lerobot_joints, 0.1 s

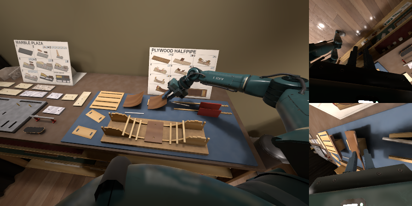R joints 74 51 -90 80 -66 49 36, 564 -214 932, 23 58 -78, -30 -72 -63, 20. L joints 64 101 -67 122 92 -85 -57, 303 444 1012, 0 0 -100, 98 19 0, 18. Torso joints 449. Base. Head -15 45. Camera 108 -21 1379, 68 -19 -71, -26 -96 0
{"right_j1.pos": 74.0, "right_j2.pos": 51.4, "right_j3.pos": -89.5, "right_j4.pos": 79.6, "right_j5.pos": -66.4, "right_j6.pos": 49.0, "right_j7.pos": 36.2, "right_grip.pos": 18, "left_j1.pos": 63.5, "left_j2.pos": 100.6, "left_j3.pos": -67.4, "left_j4.pos": 121.5, "left_j5.pos": 92.5, "left_j6.pos": -84.6, "left_j7.pos": -57.3, "left_grip.pos": 16, "t1.pos": 449.0, "forward.pos": 0.0, "left.pos": 0.0, "turn_left.pos": 0.0, "pan.pos": -15.3, "tilt.pos": 44.9}

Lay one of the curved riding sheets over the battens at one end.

{"right_j1.pos": 74.0, "right_j2.pos": 51.4, "right_j3.pos": -89.5, "right_j4.pos": 79.6, "right_j5.pos": -66.4, "right_j6.pos": 49.0, "right_j7.pos": 36.2, "right_grip.pos": 0, "left_j1.pos": 63.5, "left_j2.pos": 100.6, "left_j3.pos": -67.4, "left_j4.pos": 121.5, "left_j5.pos": 92.5, "left_j6.pos": -84.6, "left_j7.pos": -57.3, "left_grip.pos": 16, "t1.pos": 449.0, "forward.pos": 0.1, "left.pos": 0.1, "turn_left.pos": 0.0, "pan.pos": -15.3, "tilt.pos": 44.9}
